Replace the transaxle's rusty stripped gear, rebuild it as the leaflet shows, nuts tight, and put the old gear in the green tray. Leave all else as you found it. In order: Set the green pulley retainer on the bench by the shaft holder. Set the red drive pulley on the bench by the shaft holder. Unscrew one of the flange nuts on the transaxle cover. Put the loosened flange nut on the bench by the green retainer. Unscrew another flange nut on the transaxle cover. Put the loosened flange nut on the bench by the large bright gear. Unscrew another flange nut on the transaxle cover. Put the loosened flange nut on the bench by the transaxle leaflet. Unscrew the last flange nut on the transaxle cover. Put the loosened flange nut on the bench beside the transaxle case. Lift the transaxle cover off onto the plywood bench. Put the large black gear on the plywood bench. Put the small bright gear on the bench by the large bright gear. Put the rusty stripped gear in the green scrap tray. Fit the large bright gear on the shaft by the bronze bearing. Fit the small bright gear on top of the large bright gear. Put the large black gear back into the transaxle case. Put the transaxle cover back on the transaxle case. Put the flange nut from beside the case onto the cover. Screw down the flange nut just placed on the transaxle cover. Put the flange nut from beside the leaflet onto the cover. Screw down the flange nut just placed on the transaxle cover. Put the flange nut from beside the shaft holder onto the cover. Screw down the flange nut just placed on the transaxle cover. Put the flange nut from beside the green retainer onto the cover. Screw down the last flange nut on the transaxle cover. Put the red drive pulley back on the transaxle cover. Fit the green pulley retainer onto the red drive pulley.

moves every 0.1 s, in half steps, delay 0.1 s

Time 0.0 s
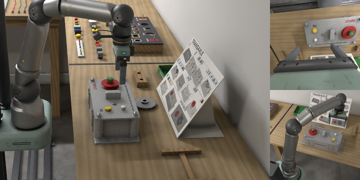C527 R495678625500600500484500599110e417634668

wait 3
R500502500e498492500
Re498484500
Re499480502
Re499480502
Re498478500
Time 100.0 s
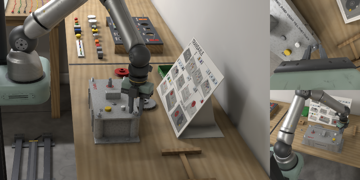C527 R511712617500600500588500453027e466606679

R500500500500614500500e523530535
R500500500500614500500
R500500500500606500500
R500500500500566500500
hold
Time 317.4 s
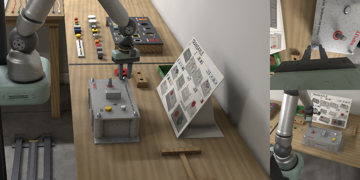C527 R499712691499600500413500451027e441586677

R500500500500414500500
R500500500500460500500
R500500500500490500500
hold
hold
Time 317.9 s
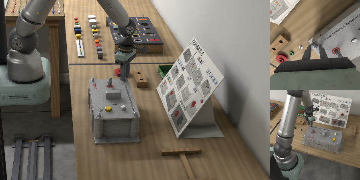C527 R499712691500600500458500409027e441587672

R500500500500502500473
hold
hold
hold
R500500502500524500500
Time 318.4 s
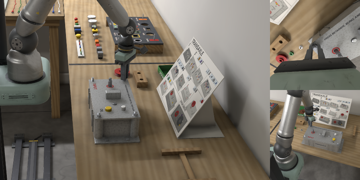C527 R499712690500600500458500409016e441587672

R500500502500568500500
R500500502500600500500
R500500502500610500500
R500500502500610500500
R500502502502610500500
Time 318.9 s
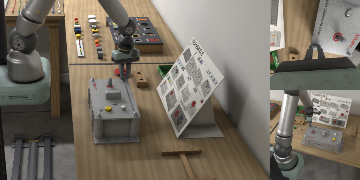C527 R499712690500600500407500464016e440586677

R500502502502608500500
R500502502500610500500
R500502502500610500500
R500502502500610500500
R500502502500610500500
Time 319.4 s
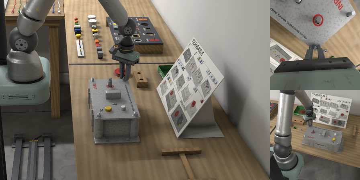C527 R499712690500600500422500563016e440585685

R500502502500608500500
R500502502500608500500
R500502502502610500500
R500502502502610500500
R500502502500608500500
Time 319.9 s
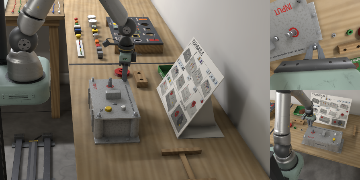C527 R499712690500600500505500600016e439586692

R500502502500610500500e497504536
R500502502500610500500
R500502502500608500500
R500502502500610500500
R500502502500592500500
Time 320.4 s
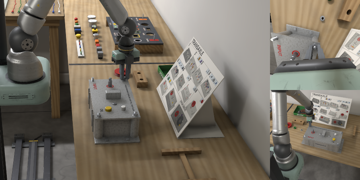C527 R499712690500600500593500536016e439587700

R500502502500562500500
R500502502500542500500
R500502502500538498500
R500502502500538498500
R500502502502538500500
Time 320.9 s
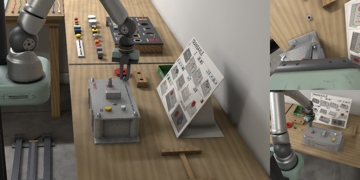C527 R499712690500600499599500484016e438588706

R500500502502532500500
hold
hold
hold
R500500500500504500515
hold
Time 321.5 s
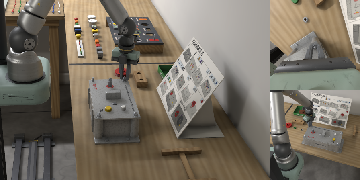C527 R499712691500600500595500469016e438589707

hold
hold
hold
hold
R500478500500472500500
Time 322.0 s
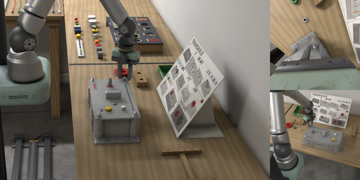C527 R499712691500600500595500468031e438589707

R500458502500444500500
R498464509500444500500
R499482519500452500500
R498504533500446500500
R499520544500434500500
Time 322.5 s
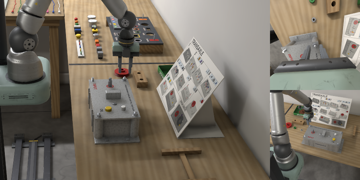C527 R499706694500600500599500513031e433585703

R498530548498426500500
R498534548500424500500
R497536546500422500500
R497538546500422500500
R497540544500422500500
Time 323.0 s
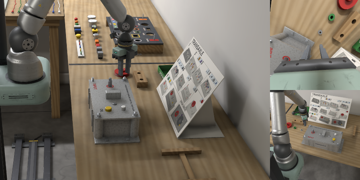C527 R498715707500600500566500575031e438588704

R498542540500422500500
R499546535500424500500
R499548527500426500500
R500542516500440500500
R500532506500456500500
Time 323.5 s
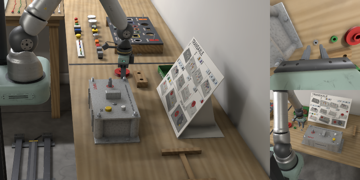C527 R498726716500600500505500600031e446593705

R499516502500476500500
hold
hold
hold
R501514498
R502528500
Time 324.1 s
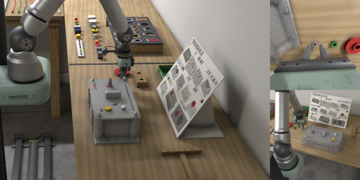C527 R498730717500600500484500599031e450595705

R502530500
R500524500
R500516500
R502510501
hold
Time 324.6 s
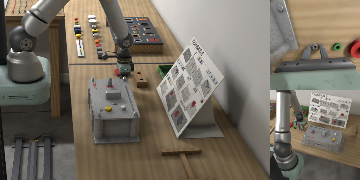C527 R498737717500600500485500599031e454599706

hold
R500500500500500500469
hold
hold
hold
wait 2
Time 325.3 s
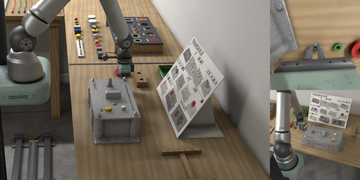C527 R498737717500600500485500599016e455600706

hold
hold
R500490500500488500500
R498478499500474500500
R489464490500454500500
R481454482500436500500
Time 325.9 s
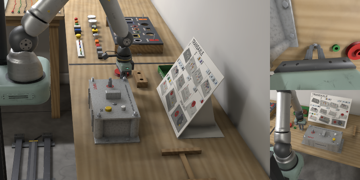C527 R498734716500600500470500596016e453598705

R470452472500426502500
R464454466500420502500e459462451
R462456462500418500500
R459458461500416500500
R459460459500416500500
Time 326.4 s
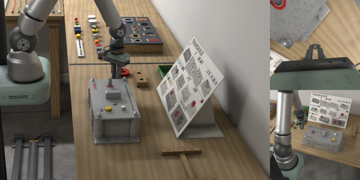C527 R489721708500600500413500550016e443588692

R457462459498418500500
R457464459498418500500
R457464459500416500500
R456464457500416500500
R456464457498416500500
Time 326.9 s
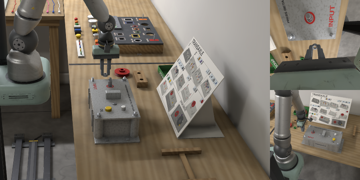C527 R477710696500600500404500472016e427580680

R456470457498418500500
R457478459500422502500
R465492468500436502500
R478506479500452500500
R491514490500468500500
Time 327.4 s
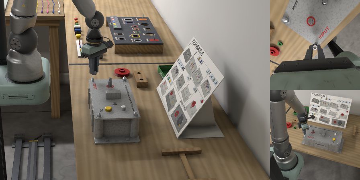C527 R466705686500600500444500417016e410575680

R497512497500482500500
R500508500500492500500
R500502502
hold
hold
hold
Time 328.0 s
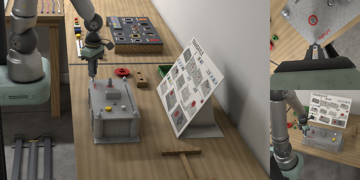C527 R465707685500600500454500411016e411576679

R500502500
R500504500
R500508500
R500508500
R500508500
R500510500
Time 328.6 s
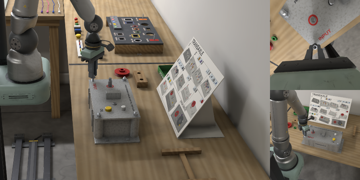C527 R465709685500600500454500411016e413576678

R500510500
R500508500
R500508500
R500510500
hold
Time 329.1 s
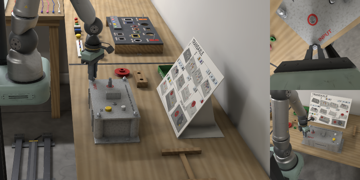C527 R465711685500600500454500411016e416577677

R500500500
hold
hold
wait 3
R502500500500548498500
R502500500500596500500
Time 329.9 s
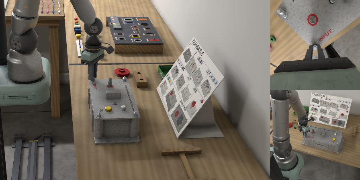C527 R465711685500600500450500413016e416577677

R502500500500612500500
R500500500500614500500
R500500500500614500500
R500500500500612500500
R500500498500612500500
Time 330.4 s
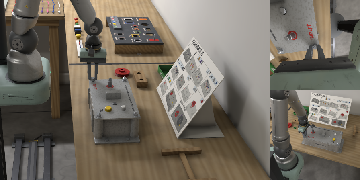C527 R465711685500600500400500503016e416577679

R500500498500614500500
R500500498500614500500
R498500500500614500500
R498500500500614500500
R498500500502614500500
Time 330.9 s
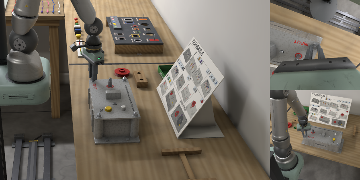C527 R465711685500600500456500590016e416577681

R498500500502614500500
R498500500500612500500
R498500500500612500500
R498500500502614500500
R498500500502614500500
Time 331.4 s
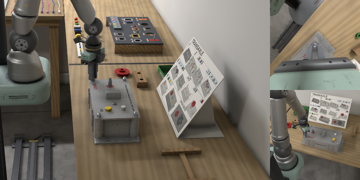C527 R465711685500600500559500581016e416577683

R499500502502614500500
R499500502502614500500
R499500502502612500500
R499500502502614500500
R500500502502614500500
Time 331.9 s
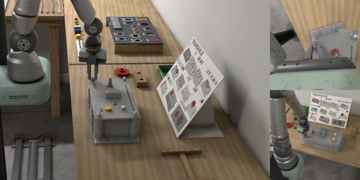C527 R465711685500600500599500485016e416577684

R500500502502614500500
R500500502502606500511
R500500502500564500500
R500500500500522500500
R500500500
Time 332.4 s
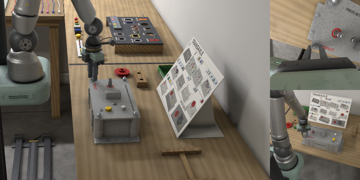C527 R465712685500600500555500416027e416577686

R500500500500492498500
R500500502500450498500
R500500500500408500500
R500500498500390500500
R500500500500386500500
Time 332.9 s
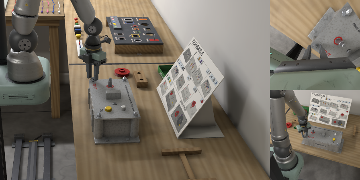C527 R465712685500600500587500450027e416577685

R500498500500386500500
R500498500500388500500
R500500500498388500500
R500500500498386500500
R500500502500386500500
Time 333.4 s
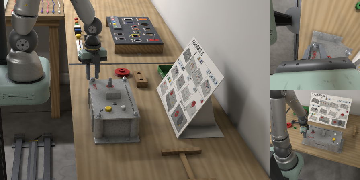C527 R465711685500600500584500554027e416577684

R500500500500386500500
R500500500500388500500
R500500500500388500500
R500500500498386500500
R500500500498386500500
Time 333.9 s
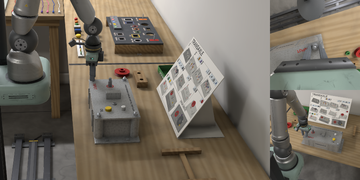C527 R465711685500600501502499600027e416577682

R500498500500388500500
R500498500500388500500
R500500500500386500500
R500500500500386500500
R500500500498386500500
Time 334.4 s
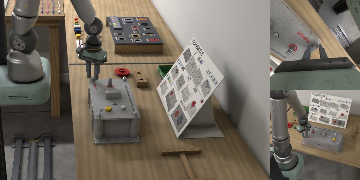C527 R465711685500600501408500538027e416577681

R500500500498386500500
R500500500500388500500
R500498500500388500500
R500498500500386500500
R502500500500394500500
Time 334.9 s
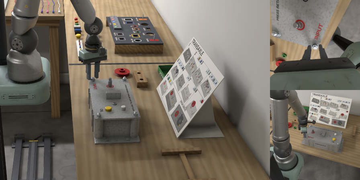C527 R465711685500600500423499436027e416577679

R500500498500436500500
R500500500500478500500
hold
hold
R500500500500502500473
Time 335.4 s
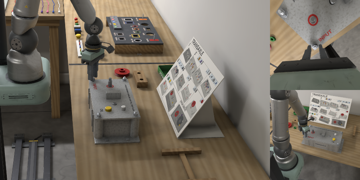C527 R465711685500600500455499411027e416577678

hold
hold
hold
R500500500502508500500
R500500500502548500500
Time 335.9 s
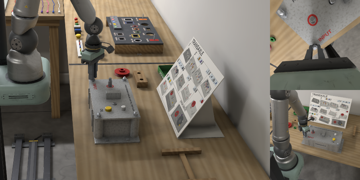C527 R465711685500600500453499411016e416577678

R500500500500590500500
R500500500500610500500
R500500500500614500500
R500500500500614500500
R500500500500612500500
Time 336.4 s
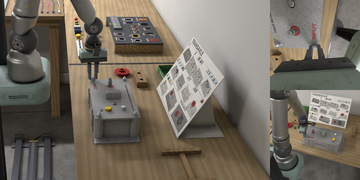C527 R465711685500600500402500482016e416577679

R500500500500612500500
R500500500500614500500
R500500500500614500500
R500500500500614500500
R500500500500614500500
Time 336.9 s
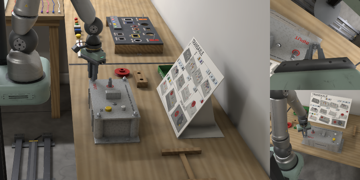C527 R465711685500600500438500578016e416577681

R500500500500614500500
R500500500500614500500
R500500500500612500500
R500500500500612500500
R500500500500614500500
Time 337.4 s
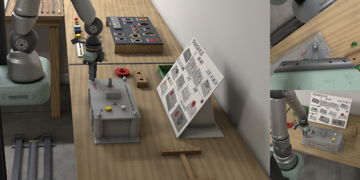C527 R465711685500600500541500591016e416577683

R500500500500614498500
R500500500500614498500
R500500500502614500500
R500500500502614500500
R500500500500612500500
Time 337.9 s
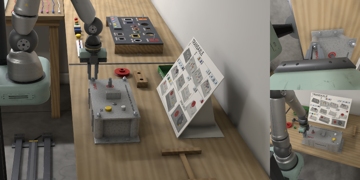C527 R465711685500600500600500505016e416577684

R500500500500612500500
R500500500500614500500
R500500500500606500511
R500500500500566500500
hold
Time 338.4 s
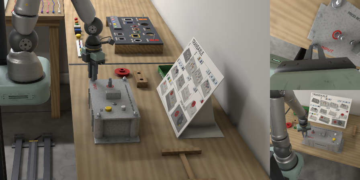C527 R465711685500600500558500418027e416577686

hold
R500500502500492500500
R500500502500452500500
R500500500500408500500
R500500498500390500500
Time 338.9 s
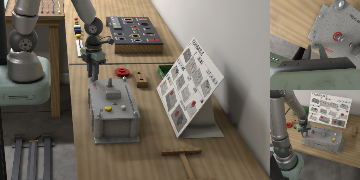C527 R465711685500600500574500433027e416577686

R500500500500386500500
R500500500500386500500
R500500500500386500500
R500500500500386500500
R500500500500388500500
